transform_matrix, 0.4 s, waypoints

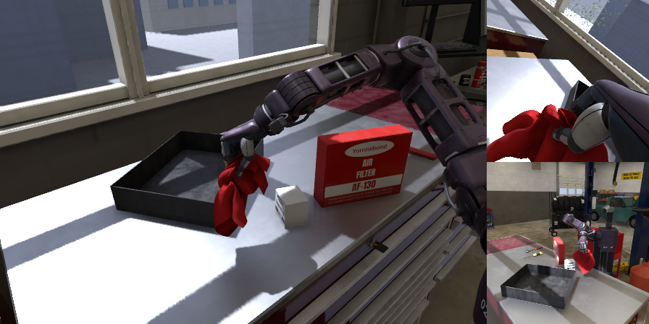R 520 -258 207, 18 15 -97, 95 -27 14, 1, tips 15 25 104, 18 39 105, 3 38 105, -9 37 100, -23 39 91. Camera 425 314 534, 11 -88 -47, -99 -10 -4
matrix: 0.246 0.952 0.182 0.520 0.950 -0.274 0.152 -0.258 0.195 0.136 -0.971 0.207; gripper: 0.001; thumb: 0.015 0.025 0.104; index: 0.018 0.039 0.105; middle: 0.003 0.038 0.105; ring: -0.009 0.037 0.100; little: -0.023 0.039 0.091

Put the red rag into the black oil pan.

matrix: 0.352 0.901 0.255 0.564 0.925 -0.377 0.055 -0.345 0.145 0.217 -0.965 0.237; gripper: 0.000; thumb: 0.019 0.067 0.079; index: 0.014 0.016 0.090; middle: 0.005 0.026 0.098
